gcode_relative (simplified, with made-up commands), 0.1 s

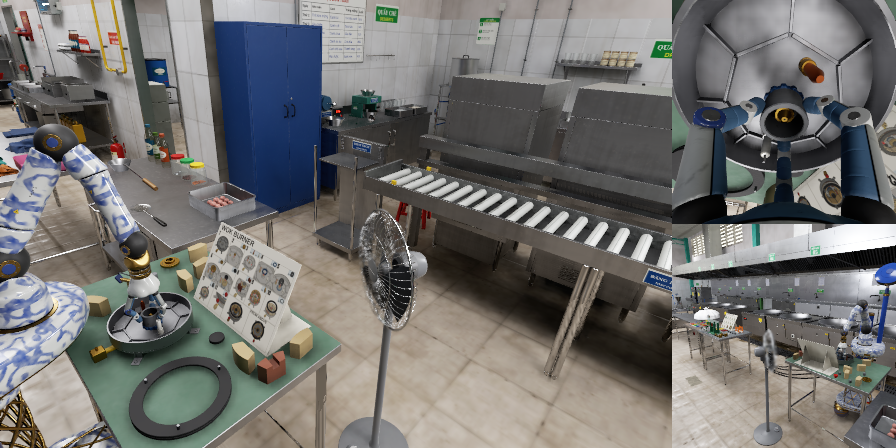R 285 -206 73, 0 0 -100, 92 -39 0, 49, tips 0 -32 147, 28 16 146, -28 16 146. Base. Camera -374 -1114 880, 83 35 -44, 40 -92 3

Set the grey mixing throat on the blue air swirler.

G91 G1 X0.0 Y0.0 Z0.0 A0.0 B0.0 C0.0 S55.0
M100 (thumb) 0.0 -2.0 -0.1
M100 (index) 1.3 0.4 -0.3
M100 (middle) -1.3 0.6 0.1
